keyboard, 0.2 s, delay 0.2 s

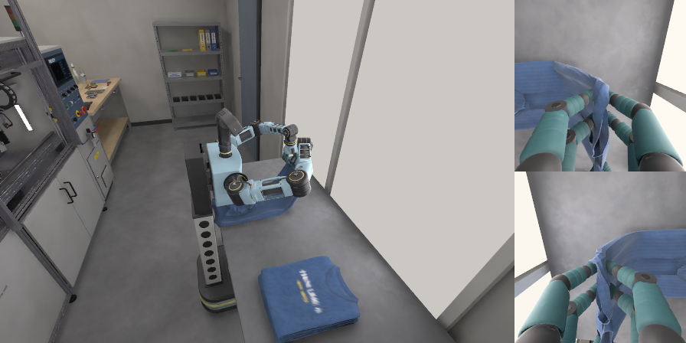R 264 778 1101, 8 100 2, -96 9 -27, 1, tips 18 -6 131, 19 11 131, -19 14 130, -19 -3 131. L 213 778 1257, 9 100 2, 96 -9 27, 1, tips 18 7 131, 19 -10 131, -19 -6 132, -19 11 131. Base. Camera 1810, 0 56 83, 100 -1 0

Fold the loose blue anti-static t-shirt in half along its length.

R> a9 r7 s3 l1 x1 L> a9 r7 s3 l1 x1
